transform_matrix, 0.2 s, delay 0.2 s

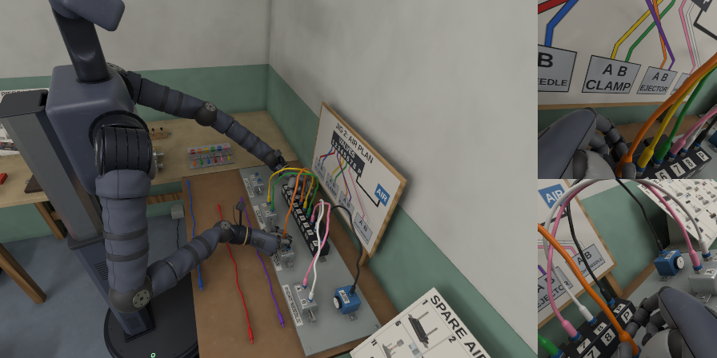R 474 -288 79, 90 20 -39, 25 -96 8, 0, tips 20 35 106, 19 55 108, 6 45 63, -10 43 56, -22 42 51. L 607 -177 90, -30 -80 -52, -92 39 -6, 0, tips 19 -36 105, 19 -56 107, 7 -45 63, -10 -44 55, -22 -42 51. Base. Camera 97 -815 843, 38 68 -63, 89 -46 4
right matrix: 0.364 0.251 0.897 0.474 0.171 -0.965 0.201 -0.288 0.915 0.080 -0.395 0.079; gripper: 0.000; thumb: 0.020 0.035 0.106; index: 0.019 0.055 0.108; middle: 0.006 0.045 0.063; ring: -0.010 0.043 0.056; little: -0.022 0.042 0.051
left matrix: -0.251 -0.920 -0.301 0.607 -0.459 0.386 -0.800 -0.177 0.853 -0.063 -0.519 0.090; gripper: 0.000; thumb: 0.019 -0.036 0.105; index: 0.019 -0.056 0.107; middle: 0.007 -0.045 0.063; ring: -0.010 -0.044 0.055; little: -0.022 -0.042 0.051
base: 0.000 0.000 0.000

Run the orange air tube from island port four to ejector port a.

right matrix: 0.356 0.251 0.900 0.474 0.181 -0.964 0.197 -0.288 0.917 0.093 -0.388 0.082; thumb: 0.020 0.054 0.095; index: 0.024 0.036 0.094; little: -0.021 0.042 0.051
left matrix: -0.257 -0.920 -0.297 0.607 -0.457 0.386 -0.801 -0.177 0.852 -0.070 -0.519 0.093; gripper: 0.001; thumb: 0.020 -0.052 0.096; index: 0.022 -0.039 0.097; middle: 0.007 -0.045 0.062; ring: -0.011 -0.043 0.056
